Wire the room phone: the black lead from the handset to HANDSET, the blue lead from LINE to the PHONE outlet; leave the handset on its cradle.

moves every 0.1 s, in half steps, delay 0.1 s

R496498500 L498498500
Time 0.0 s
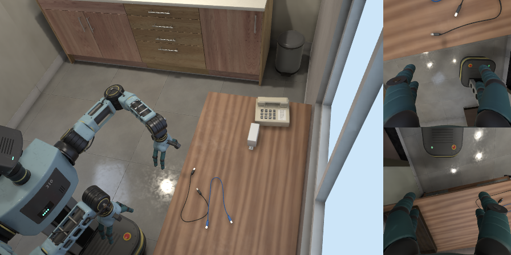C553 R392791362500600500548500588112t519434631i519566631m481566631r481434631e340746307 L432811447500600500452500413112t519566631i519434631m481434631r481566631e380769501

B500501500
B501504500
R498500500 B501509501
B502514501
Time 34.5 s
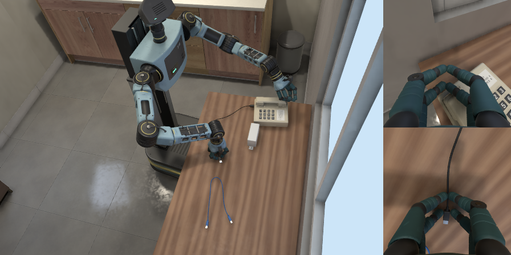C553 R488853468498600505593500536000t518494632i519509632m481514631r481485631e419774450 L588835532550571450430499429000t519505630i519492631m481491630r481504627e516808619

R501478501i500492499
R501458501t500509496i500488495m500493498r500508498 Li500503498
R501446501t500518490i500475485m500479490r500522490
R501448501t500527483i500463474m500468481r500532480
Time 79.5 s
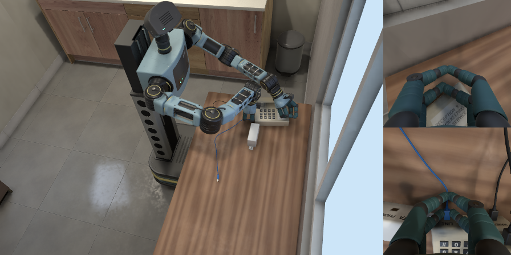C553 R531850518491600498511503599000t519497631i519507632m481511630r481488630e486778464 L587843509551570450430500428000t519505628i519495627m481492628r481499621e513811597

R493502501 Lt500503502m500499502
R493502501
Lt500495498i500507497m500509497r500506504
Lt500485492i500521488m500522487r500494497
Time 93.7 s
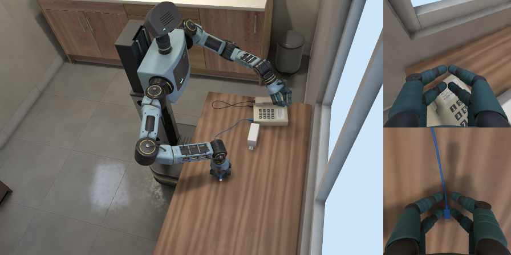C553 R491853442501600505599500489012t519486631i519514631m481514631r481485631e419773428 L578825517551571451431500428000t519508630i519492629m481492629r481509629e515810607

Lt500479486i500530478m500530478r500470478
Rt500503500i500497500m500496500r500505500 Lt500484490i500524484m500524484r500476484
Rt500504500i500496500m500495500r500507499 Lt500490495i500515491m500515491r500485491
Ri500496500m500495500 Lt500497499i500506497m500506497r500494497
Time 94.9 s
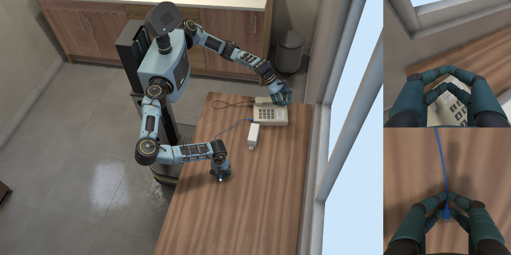C553 R491853442501600505599500489000t519493632i519508633m481513631r481485631e419773428 L578825517551571451431500428000t519505628i519496627m481495627r481505627e515810607

Rt500511494i500485492m500488495r500513495 Lt500498499i500504498m500504498r500496498
Rt500520489i500472483m500474487r500527487 Lt500504502i500496502m500496502r500504502
Rt500528481i500462470m500464476r500537476 Li500496502r500504502
Rt500528482i500462471m500465477r500535477
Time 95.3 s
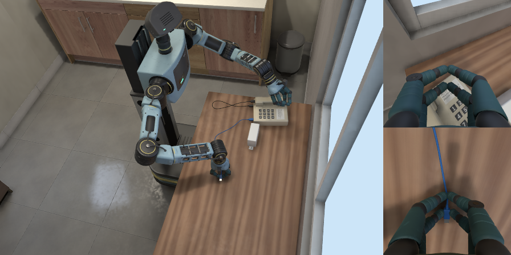C553 R491853442501600505599500489000t519493632i519507632m481511630r481487631e419773428 L578825517551571451431500428000t519508629i519493628m481493628r481508628e515810607

Lt500493497i500509496m500510495r500491496
Rt500527483i500463472 Lt500483491i500523486m500523486r500477486
R500498503 Lt500478486i500530478m500531478r500469478
R500492503 Lt500484491i500523485m500523485r500477485
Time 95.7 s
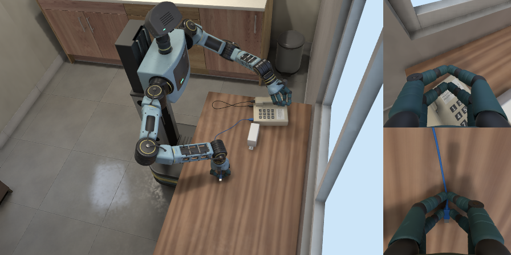C553 R491853442501600505599500489000t519494632i519506632m481510630r481488630e419773428 L578825517551571451431500428000t519506628i519495627m481495628r481506627e515810607

R500474503 Lt500491495i500514492m500514492r500486492
R498452501 Lt500498499i500504498m500505498r500495498
R497442503 Lt500503502i500497502m500497502r500503502
R497444503 Li500496502m500497502r500503502
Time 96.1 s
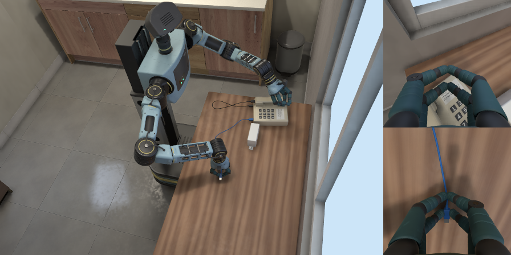C553 R491851442501600505599500489000t519494632i519506632m481510630r481488630e418772428 L578825517551571451431500428000t519506628i519495627m481495628r481506627e515810607

R498460501 Lt500502501m500497501
Lt500498499i500503499m500502499r500498499
R500490503 Lt500488494i500518491m500517490r500483491
Lt500479488i500529480m500528480r500472480
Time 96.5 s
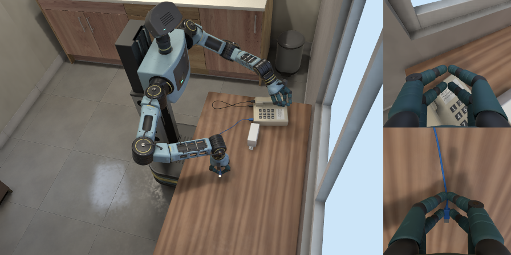C553 R491843442501600505599499489000t519494632i519506632m481510630r481488630e416771428 L578825517551571451431500428000t519508629i519493629m481493629r481508629e515810607

Lt500480488i500528480m500527480r500473480
Lt500487493i500519488m500518488r500482488
Lt500494497i500509495m500509495r500491495
Lt500501500i500499500m500499500r500501500
Lt500503501i500497501m500496501r500504501
Li500497501m500497501r500503501
Lt500501501m500498501r500502501
Lt500490496i500514493m500514494r500486494
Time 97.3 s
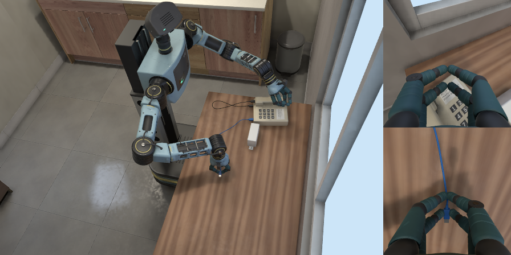C553 R491843442501600505599500489000t519494632i519506632m481510630r481488630e416771428 L578825517551571451431500428000t519508629i519492629m481492628r481509628e515810607

Lt500481490i500527483m500526483r500474484
Lt500479487i500530479m500529479r500471480
Lt500486492i500520487m500520487r500480487
Lt500493496i500511494m500511494r500489494
Lt500499500i500502499m500501499r500499499
R498498501 Lt500503501i500496501m500496501r500504501
Lt500503501m500497501
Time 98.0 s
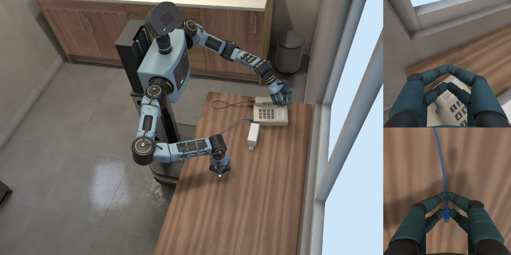C553 R491843442501600505599500489000t519494632i519506632m481510630r481488630e416771428 L578825517551571451431500428000t519507629i519494628m481494628r481507628e515810607

Lm500498501r500502501
Lt500495498i500507497m500507497r500493497
Lt500485492i500521488m500521488r500479489
Lt500477486i500531478m500531478r500469479
Lt500483490i500525484m500525484r500475484
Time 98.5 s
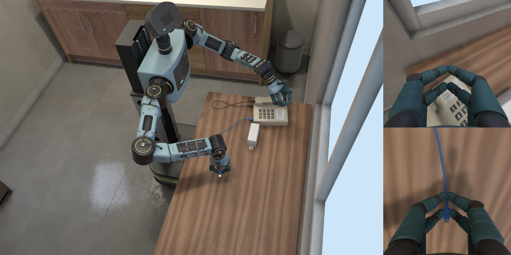C553 R491843442501600505599500489000t519494632i519506632m481510630r481488630e416771428 L578825517551571451431500428000t519506629i519495628m481495628r481506627e515810607

Lt500489495i500516491m500516491r500484491
Lt500496499i500507497m500507497r500493497
Lt500503502i500497502m500497502r500503502
Li500497501r500503501
Li500497501r500503501
Lt500499499i500501499m500502499r500499499
R501496510500494500500 Lt500508503i500493503m500493503r500507503
R504492523500486500500 Lt500531507i500466508m500466508r500533508
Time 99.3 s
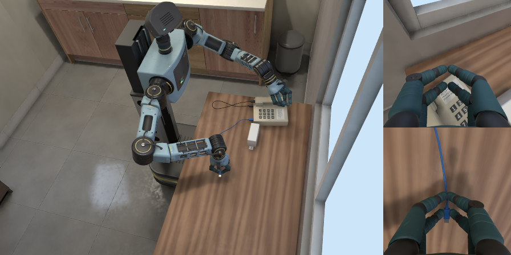C553 R491843442501600505599500489000t519494632i519506632m481510630r481488630e416771428 L578825517551571451431500428000t519508630i519493629m481493629r481509629e515810607

R512486545500470500500 Lt500551504i500448504m500443503r500554504
R520484570500454500500 Lt500550498i500447499m500448499r500549500
R527484596501434502500e564498495 Lt500533494m500464494r500535495
R534488619504420502500e585496498 Lr500517495
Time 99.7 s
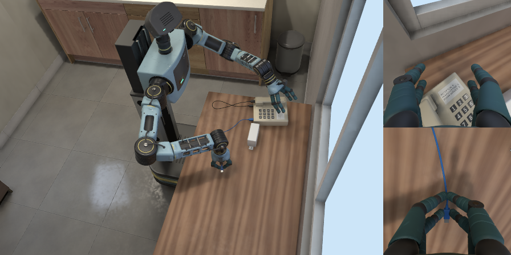C553 R493842449500600506600500506000t519494632i519506632m481510630r481488630e419771428 L578825517551571451431500428099t519559634i519444634m481443635r481556635e515810607

R540490632504410502500 Lt500504498m500493497
R542494638504404502500 Li500498499m500498499r500502499
R544498639503402503500
R545502641503402503500
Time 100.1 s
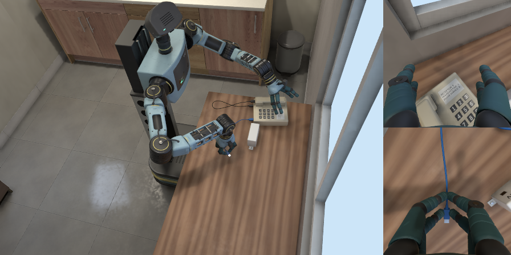C553 R499840469496600506585501552000t519495631i519506632m481510630r481488630e434771428 L578825517551571451431500428112t519567631i519433631m481433631r481567631e515810607

R545510635501404502500
R546516627503408500500e629508558 Lt500499500i500501500m500501500r500499500
R546526603503422500500
R547532579501438502500
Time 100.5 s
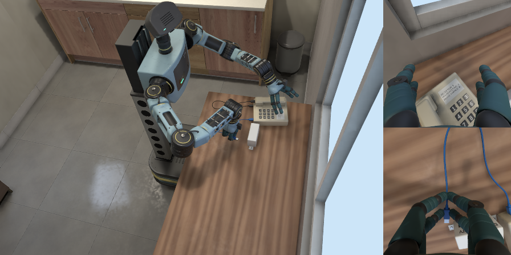C553 R507842490491600503548502588000t519495631i519506632m481510630r481488630e455773434 L578825517551571451431500428112t519566631i519434631m481433631r481566631e515810607

R543532547501458502500
R538528523
R529520506502488499500
R520512501
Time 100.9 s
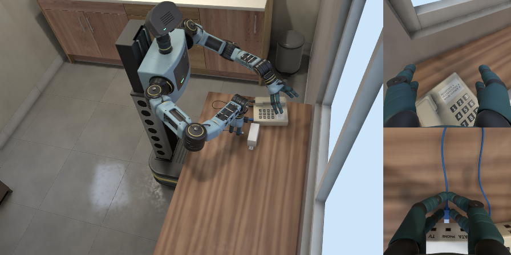C553 R513847497489599501528502596000t519495631i519506632m481510630r481488630e467775442 L578825517551571451431500428112t519566631i519434631m481434631r481566631e515810607

R511506498
hold
hold
R498500501
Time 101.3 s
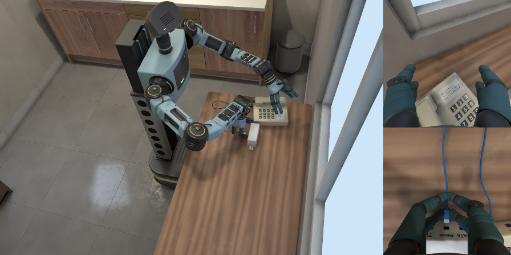C553 R516848497490599502525501597000t519495631i519506632m481510630r481488630e469776443 L578825517551571451431500428112t519566631i519434631m481434631r481566631e515810607

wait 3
R502498499
R504498499
R511498498500502503500
R514498498
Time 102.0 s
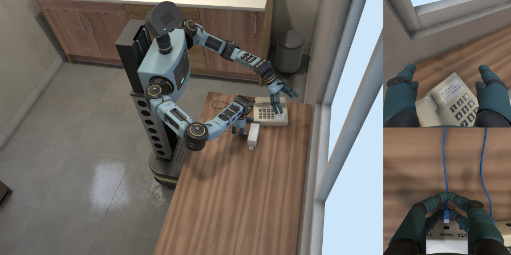C553 R516848497490600502526501597000t519495631i519506632m481510630r481488630e469776443 L578825517551571451431500428112t519566631i519434631m481434631r481566631e515810607

R515498495500502503500
R513498497
R510498496
R511498498
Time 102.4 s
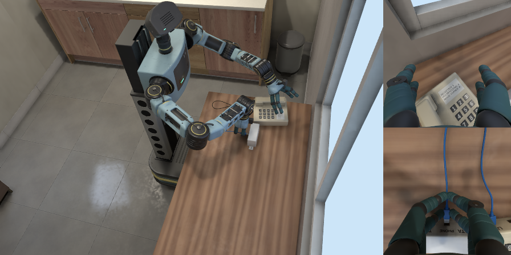C553 R519848496489599502526501596000t519495631i519506632m481510630r481488630e470776444 L578825517551571451431500428112t519566631i519434631m481434631r481566631e515810607

R513500497
R516500497
R517500496
R520498493
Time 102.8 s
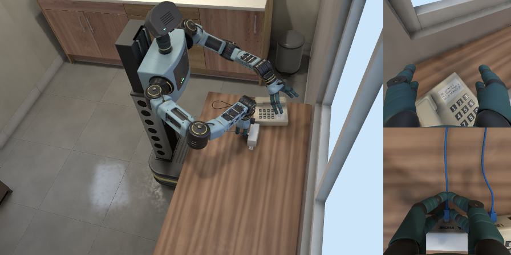C553 R521848496488599502526501596000t519495631i519506632m481510630r481488630e471776445 L578825517551571451431500428112t519566631i519434631m481434631r481566631e515810607

R520498493
R523498493
R519500494
hold
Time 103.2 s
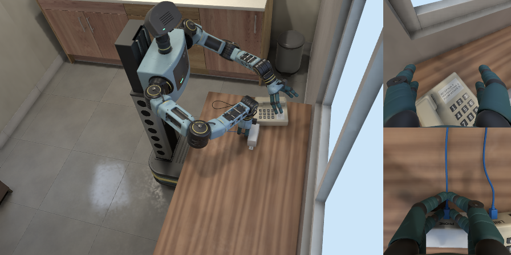C553 R522848495488599502526501596000t519495631i519506632m481510630r481488630e472776446 L578825517551571451431500428112t519566631i519434631m481434631r481566631e515810607

hold
hold
R510500496
R506500498
R500500500
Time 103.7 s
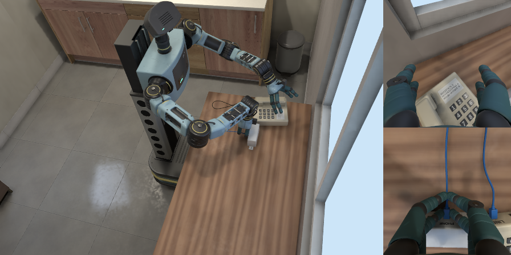C553 R522848495488599502526501596000t519495631i519506632m481510630r481488630e472776446 L578825517551571451431500428112t519566631i519434631m481434631r481566631e515810607

R496498501
R494498502
hold
hold
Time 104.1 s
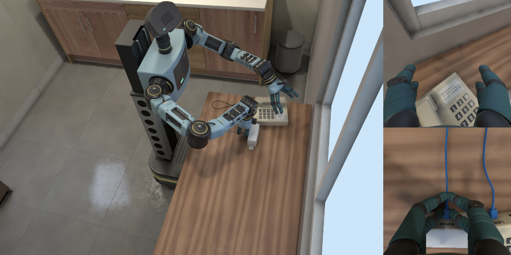C553 R522848495488599502526501596000t519495631i519506632m481510630r481488630e472776446 L578825517551571451431500428112t519566631i519434631m481434631r481566631e515810607

hold
hold
hold
R496500501
R493500501
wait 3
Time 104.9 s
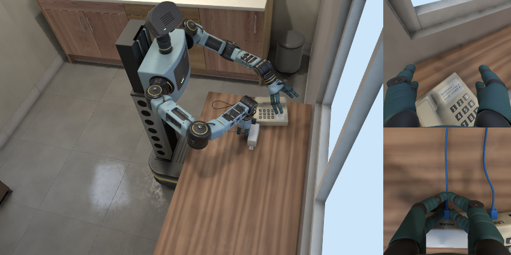C553 R522848495489599502526501596000t519495631i519506632m481510630r481488630e471776445 L578825517551571451431500428112t519566631i519434631m481434631r481566631e515810607

Rt499525484i500464473m500467478r500534478
Rt499508496i500481490m500483493r500518493
Rt499470505i500524505m500523506r500479506
Rt500448503i500556501m500552502r500450502
Rt500448501i500560499m500557498r500445498
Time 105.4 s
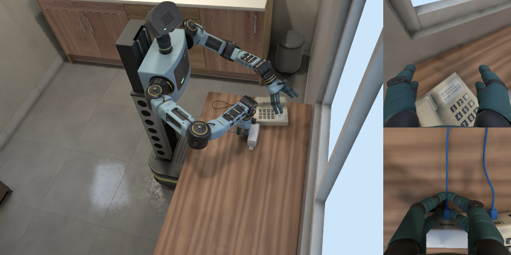C553 R521848495489599502526501596011t518483635i519511634m481517633r481483633e471776445 L578825517551571451431500428112t519566631i519434631m481434631r481566631e515810607

Rt500461495m500542495r500458495
Rt500482495m500519495r500481495
Rr500494498
R498498501
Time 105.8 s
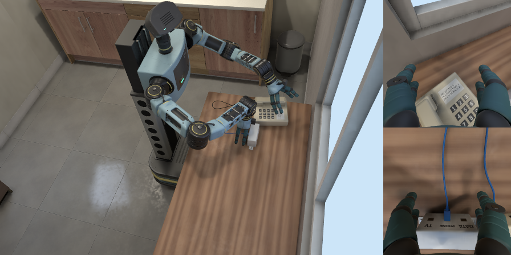C553 R521848495489599502526501596112t519435632i519564632m481566631r481434631e471776445 L578825517551571451431500428112t519566631i519434631m481434631r481566631e515810607

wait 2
R498496501
R496490501
R491482502
R487472503e495484494
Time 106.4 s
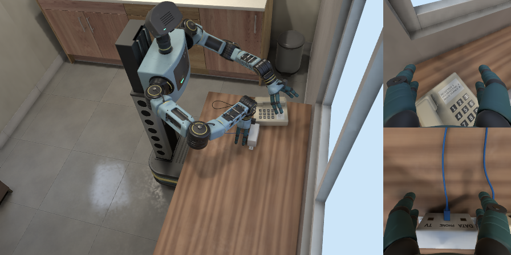C553 R521848495489599502526501596112t519434631i519566631m481566631r481434631e471776445 L578825517551571451431500428112t519566631i519434631m481434631r481566631e515810607

R481460506e492478491
R474450509e492472491
R468440512
R461434513
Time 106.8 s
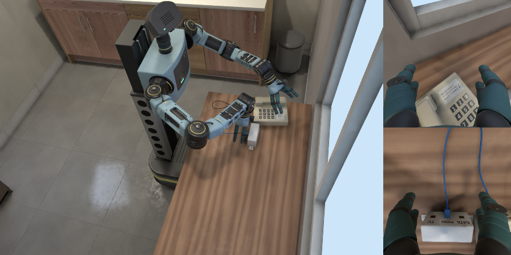C553 R519843496489599502526501596112t519434631i519566631m481566631r481434631e470773444 L578825517551571451431500428112t519566631i519434631m481434631r481566631e514810607

R456430514
R452430515
R455436515
R459442514
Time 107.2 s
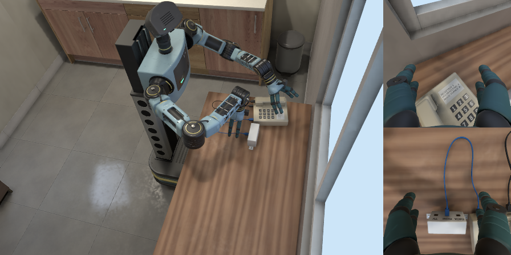C553 R513832498489599502526501596112t519434631i519566631m481566631r481434631e467769441 L578825517551571451431500428112t519566631i519434631m481434631r481566631e515810607

R467454510
R477468507
R485480505
hold
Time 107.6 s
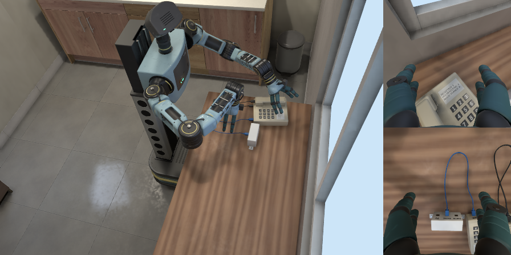C553 R508825499489599502526501596112t519434631i519566631m481566631r481434631e464766439 L578825517551571451431500428112t519566631i519434631m481434631r481566631e515810607

R497496503
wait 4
R500500500
hold
hold
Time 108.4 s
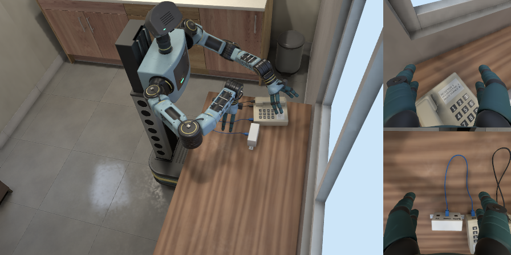C553 R506823500489599502526501596112t519434631i519566631m481566631r481434631e464766439 L578825517551571451431500428112t519566631i519434631m481434631r481566631e515810607

hold
hold
hold
hold
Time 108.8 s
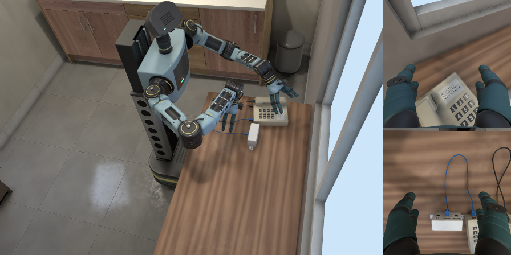C553 R507823500489599502526501596112t519434631i519566631m481566631r481434631e464766439 L578825517551571451431500428112t519566631i519434631m481434631r481566631e515810607

hold
hold
hold
hold
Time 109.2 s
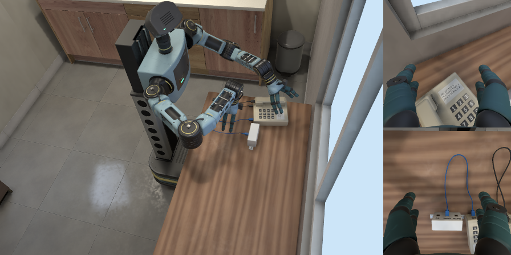C553 R507823500489599502526501596112t519434631i519566631m481566631r481434631e464766439 L578825517551571451431500428112t519566631i519434631m481434631r481566631e515810607

done
